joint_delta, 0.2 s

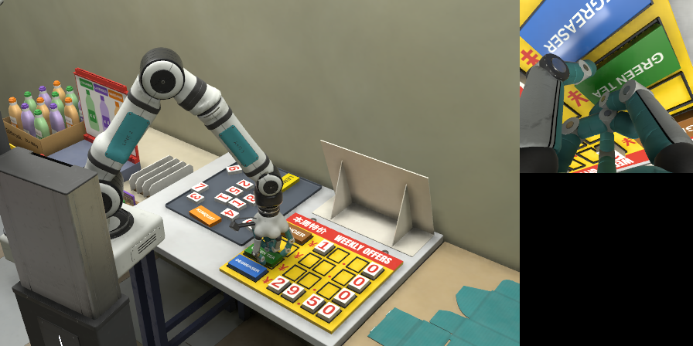R joints 49 27 122 -1 31 -38, 342 -331 33, -1 0 -100, 98 -19 -1, 52, tips 0 -32 148, -14 4 118, 20 29 148, -20 29 147, 20 7 91. Torso joints 666. Base. Camera -870 -1069 1173, 72 45 -52, 51 -86 -4

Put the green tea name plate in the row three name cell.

R500500500500499500495t500490500i497502496m505506500r495506500l500499502 B500500500
